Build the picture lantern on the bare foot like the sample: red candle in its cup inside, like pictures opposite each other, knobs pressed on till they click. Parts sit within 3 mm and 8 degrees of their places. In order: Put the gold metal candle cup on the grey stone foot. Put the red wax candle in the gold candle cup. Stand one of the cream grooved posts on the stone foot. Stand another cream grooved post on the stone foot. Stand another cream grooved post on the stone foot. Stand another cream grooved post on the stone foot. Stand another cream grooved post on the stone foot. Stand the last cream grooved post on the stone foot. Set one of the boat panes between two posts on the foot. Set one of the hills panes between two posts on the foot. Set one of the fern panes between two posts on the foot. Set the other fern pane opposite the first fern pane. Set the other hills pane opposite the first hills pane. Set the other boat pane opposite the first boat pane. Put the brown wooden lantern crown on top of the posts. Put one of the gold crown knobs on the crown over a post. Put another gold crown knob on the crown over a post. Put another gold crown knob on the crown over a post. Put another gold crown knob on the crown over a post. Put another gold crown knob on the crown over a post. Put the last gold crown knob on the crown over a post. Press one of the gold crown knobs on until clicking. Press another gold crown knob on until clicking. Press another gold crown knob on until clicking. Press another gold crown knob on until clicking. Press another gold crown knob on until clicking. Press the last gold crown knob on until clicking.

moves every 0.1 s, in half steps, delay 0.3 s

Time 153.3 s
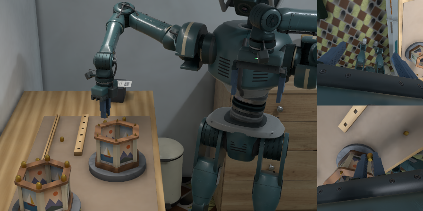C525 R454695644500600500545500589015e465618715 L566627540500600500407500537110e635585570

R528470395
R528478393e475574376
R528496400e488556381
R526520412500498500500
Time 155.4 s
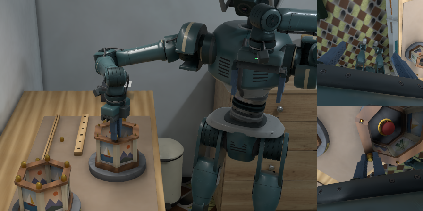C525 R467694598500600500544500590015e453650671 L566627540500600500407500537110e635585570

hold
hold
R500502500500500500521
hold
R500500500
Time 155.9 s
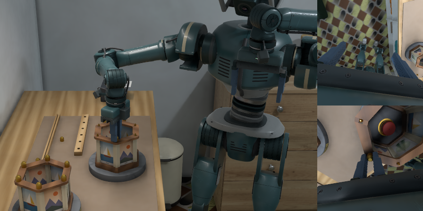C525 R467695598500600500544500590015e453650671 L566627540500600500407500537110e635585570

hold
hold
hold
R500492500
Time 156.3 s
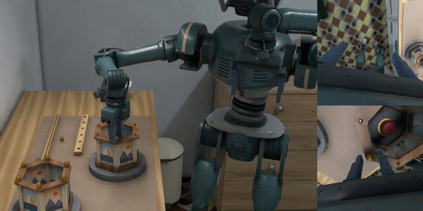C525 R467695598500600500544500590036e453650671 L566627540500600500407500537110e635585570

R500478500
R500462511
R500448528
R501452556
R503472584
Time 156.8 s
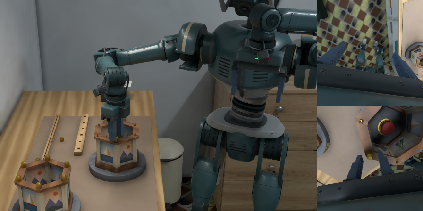C525 R467692598500600500544500590036e453650671 L566627540500600500407500537110e635585570

R505496602
R506510606
R506518606
R506524606501500498500
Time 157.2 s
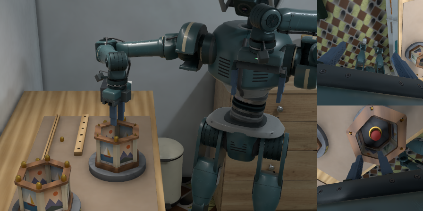C525 R468684612500600500544501590036e452643682 L566627540500600500407500537110e635585570

R504530606e561412601
R505534604
R505538602
R504540599
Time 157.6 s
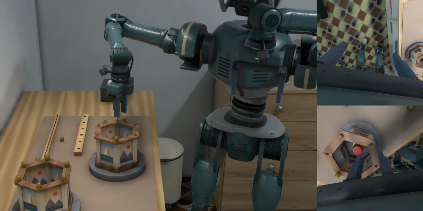C525 R468688635500600500544500590036e459625707 L566627540500600500407500537110e635585570

R504544595
R504552595
R503558591e544474525
R503566584e526488516
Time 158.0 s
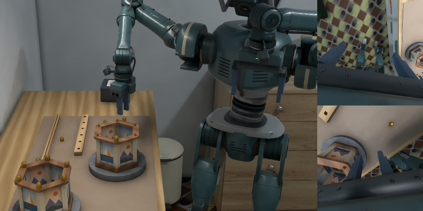C525 R469697657500600499544501590036e474610723 L566627540500600500407500537110e635585570

R502574565e498504499
R503582539503500499500e469526486
R500574517
R499556504
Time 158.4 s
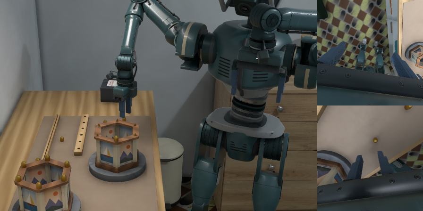C525 R470710675500600499544501590036e484603729 L566627540500600500407500537110e635585570

R500532500
hold
R500502500
hold
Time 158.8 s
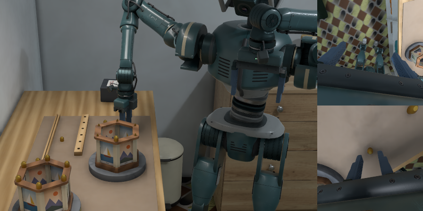C525 R470724679501600500544499590036e477609726 L566627540500600500407500537110e635585570

hold
R500506500
R500512500
R498522499
R500530500
R500528500
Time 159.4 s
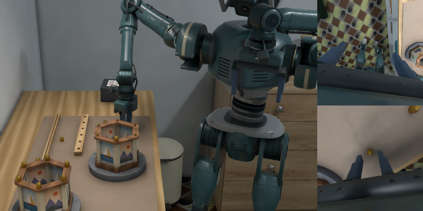C525 R470725679501600500544499590036e475611725 L566627540500600500407500537110e635585570

R500518500
R500508500
hold
hold
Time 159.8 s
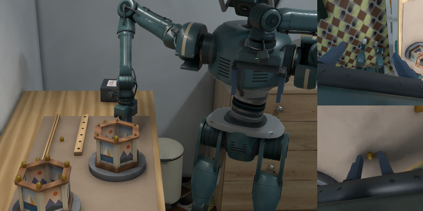C525 R470730679501600500544499590036e472614723 L566627540500600500407500537110e635585570

R500500500500500500464
hold
hold
hold
hold
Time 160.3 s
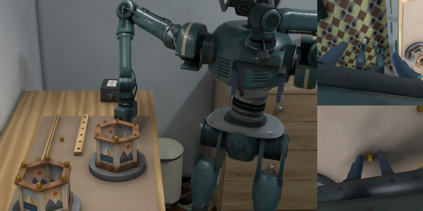C525 R470731679501600500544499590036e471615722 L566627540500600500407500537110e635585570

hold
R500498500
R500484500
R500466500
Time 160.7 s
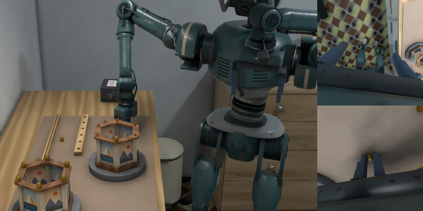C525 R470731679501600500544499590014e471615722 L566627540500600500407500537110e635585570

R500440494e536466524
R499420480
R497414456
R495418432
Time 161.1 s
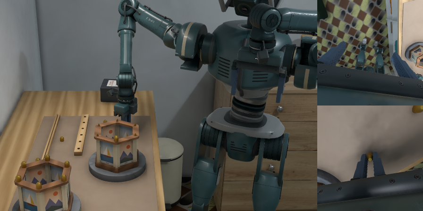C525 R470726679501600500544499590014e473612723 L566627540500600500407500537110e635585570

R495426415
R498432408
R502438403
R506442402e443556458
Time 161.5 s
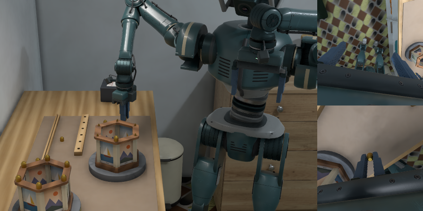C525 R469709668500600500544500590014e479607727 L566627540500600500407500537110e635585570

R510446402
R514448399
R519452396
R525458396
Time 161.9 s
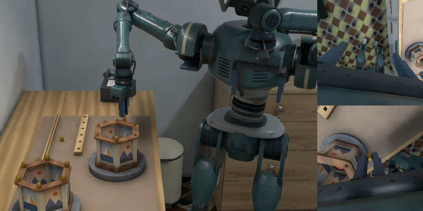C525 R470696648501600500544499590014e470615720 L566627540500600500407500537110e635585570

R531466397
R536476400
R539500412
R534524429
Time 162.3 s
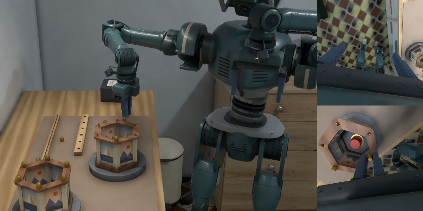C525 R475686626501600501544499590014e456631702 L566627540500600500407500537110e635585570

R521536461e499524455
R509536486
R503522499
hold
